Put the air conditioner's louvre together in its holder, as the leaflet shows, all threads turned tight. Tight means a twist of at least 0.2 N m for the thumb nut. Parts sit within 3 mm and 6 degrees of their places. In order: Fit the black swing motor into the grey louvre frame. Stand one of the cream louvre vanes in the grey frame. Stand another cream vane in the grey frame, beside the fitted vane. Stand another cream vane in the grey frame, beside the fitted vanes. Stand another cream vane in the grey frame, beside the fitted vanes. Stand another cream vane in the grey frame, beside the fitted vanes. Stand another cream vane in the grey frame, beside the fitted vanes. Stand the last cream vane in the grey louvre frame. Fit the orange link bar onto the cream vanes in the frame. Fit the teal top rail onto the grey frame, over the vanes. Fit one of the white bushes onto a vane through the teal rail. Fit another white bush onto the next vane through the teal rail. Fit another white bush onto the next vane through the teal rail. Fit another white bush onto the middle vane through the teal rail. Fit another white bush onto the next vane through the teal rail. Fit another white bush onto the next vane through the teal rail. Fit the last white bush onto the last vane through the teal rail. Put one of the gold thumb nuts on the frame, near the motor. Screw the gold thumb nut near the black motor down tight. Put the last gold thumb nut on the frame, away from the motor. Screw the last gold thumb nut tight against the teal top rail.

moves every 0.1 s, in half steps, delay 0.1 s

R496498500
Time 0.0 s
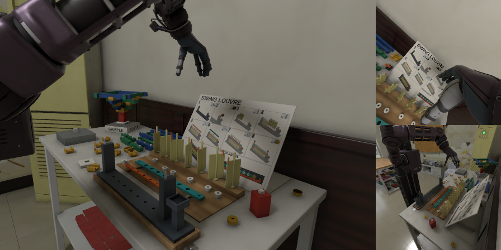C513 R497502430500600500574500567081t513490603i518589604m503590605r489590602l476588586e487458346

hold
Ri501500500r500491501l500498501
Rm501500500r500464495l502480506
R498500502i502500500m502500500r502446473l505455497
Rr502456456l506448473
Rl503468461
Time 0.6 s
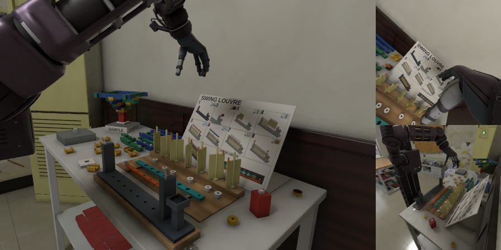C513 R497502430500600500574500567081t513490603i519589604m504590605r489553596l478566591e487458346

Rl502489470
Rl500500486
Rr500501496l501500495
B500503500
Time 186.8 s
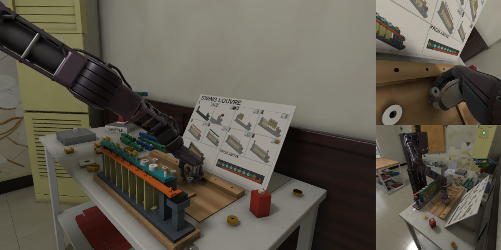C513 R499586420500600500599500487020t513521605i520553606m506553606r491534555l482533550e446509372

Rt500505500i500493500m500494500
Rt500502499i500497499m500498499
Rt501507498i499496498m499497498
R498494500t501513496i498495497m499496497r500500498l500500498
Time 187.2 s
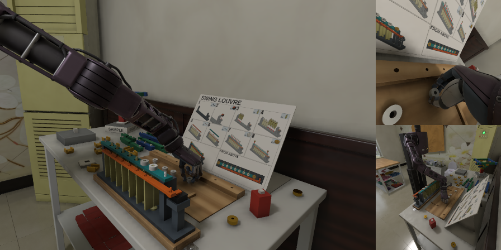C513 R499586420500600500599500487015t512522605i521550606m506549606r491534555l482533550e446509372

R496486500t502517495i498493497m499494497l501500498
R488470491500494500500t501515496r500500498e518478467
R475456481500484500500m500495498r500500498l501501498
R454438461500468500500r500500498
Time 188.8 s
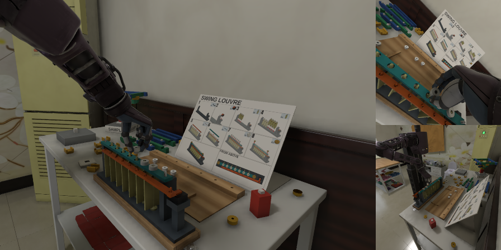C513 R462549389500600499574501567013t512524604i520550606m505549605r492535548l482535543e443477313

R498502502
hold
hold
hold
R500500502
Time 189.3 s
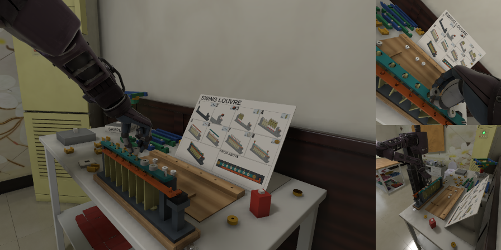C513 R462550389500600500574500568013t512524604i520550606m505549605r492536547l482535543e443477312

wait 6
R500500502
hold
hold
R498500502
hold
R498502502
R498506500
R498510500
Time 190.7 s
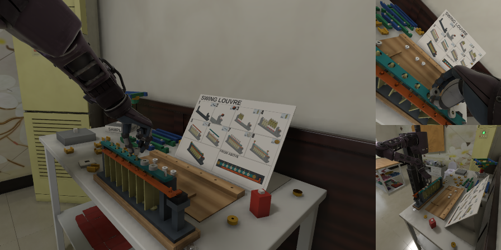C513 R463550390500600500574500568013t512524604i520550606m505549605r492536547l482535543e443477313

R498512500t502513496i498491496
R498510502
R498510502
R498510502
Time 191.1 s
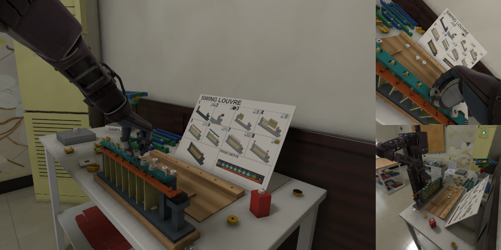C513 R462552390500600500574500568013t512524604i520550605m505549605r492536547l482535543e443478313

R498512502
R500510502
R498510502
R498510500
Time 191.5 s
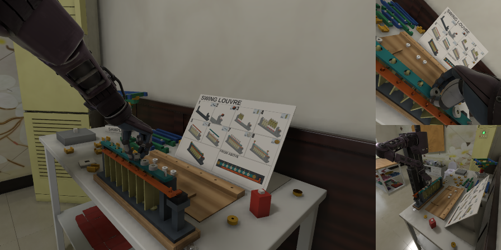C513 R463554390500600500574500568013t512524604i520550605m505549605r492536547l482535543e443479314

R498510500
R500498500
hold
hold
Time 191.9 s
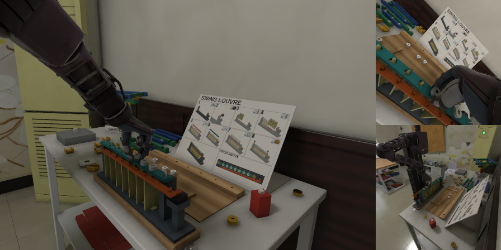C513 R462555390500600500574500568013t512524604i520550605m505549605r492536547l482535543e444479314

R498500502
hold
hold
Rt501508498i499495499m500497499
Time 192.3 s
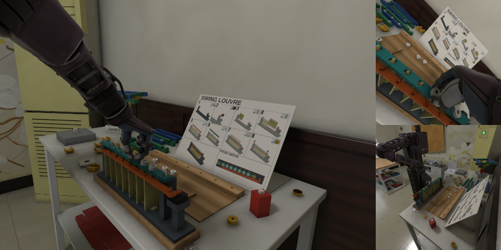C513 R463555390500600500574500568013t513524604i520550605m505549605r492536547l482535543e443479314

R498502502t500501500i500499500m500499500
Rt500498500i500502500m500502500
R498502500t500496500i500504500m500504500
Rt500491500i500511500m500512500r500500501l500500501
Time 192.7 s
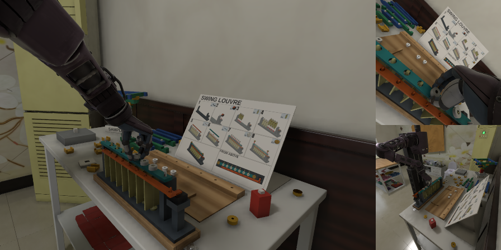C513 R463555390500600500574500568015t512523604i520551606m505550605r492536547l482535543e444479314

Rt500486500i500516500m500518500l500498502
Rt500492500i500512500m500513500r500498505l501498505
Rt500497500r500499503l500499503
Ri500501500
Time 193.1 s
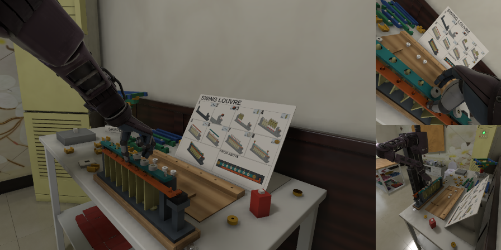C513 R462555390500600500574500568042t512511604i520566606m505566605r492535549l482534545e443479314

Rr500500502l500500501
hold
R498498502
R498494502r500500502l500500501
R498488502l500500501
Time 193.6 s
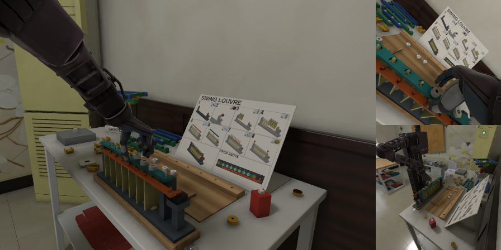C513 R462555390500600500574500568042t512512604i520567606m505567605r492534553l482533548e443479314

R498484502r500500502l500500501
R498480502
R494482498l501499501
R485486487
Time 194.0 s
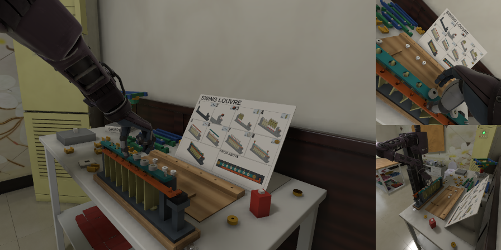C513 R462552390500600500574500568042t512512604i520567606m505567605r492534555l482533549e443478313

R475494479
R471500476
R477504483
R486508493
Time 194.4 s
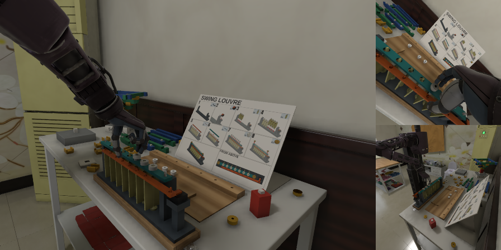C513 R458551386500600500574500568042t512512604i520567606m505567605r492534555l482532550e441476310

R496514498
R500518502
R500524500m501500500
R498530500
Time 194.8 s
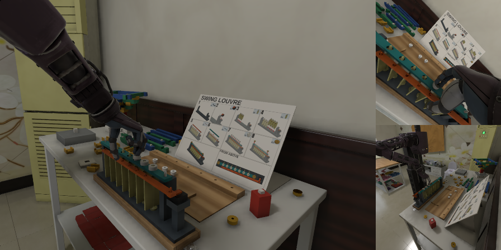C513 R457552385501600501574499568042t512512604i520566605m505566604r492534555l482532550e441476310

R500532498m501501501
hold
Rm500502502
Ri500502501m500503502
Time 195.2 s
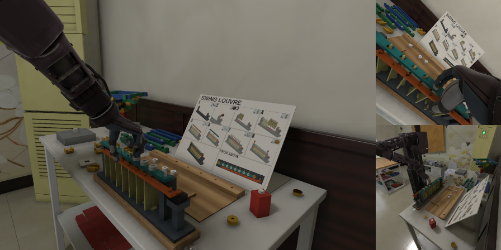C513 R457553385502600502573497568041t512512604i520565605m505565604r492534555l482532550e441476310

Ri500503501
Rm500504502
R498518498i500504501
R498508498m500505502
R500498500m500504502
